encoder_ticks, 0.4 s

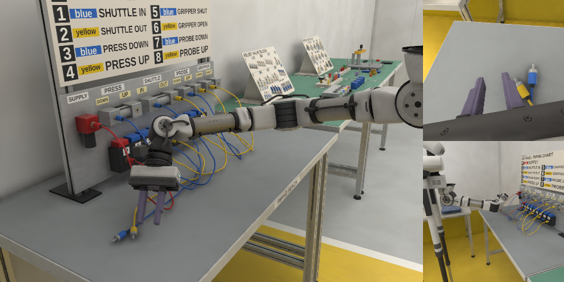R joints 19 75 -85 77 -66 68 -64, 740 350 52, -28 65 -70, 92 40 0, 28. Torso joints 682. Base. Camera 231 880 488, 50 -80 -33, -85 -53 -3
2264,2899,1080,2927,1292,2819,1324,28,682,0,0,2048

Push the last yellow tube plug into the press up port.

2200,2893,1100,2779,1315,2864,1226,25,682,0,0,2048
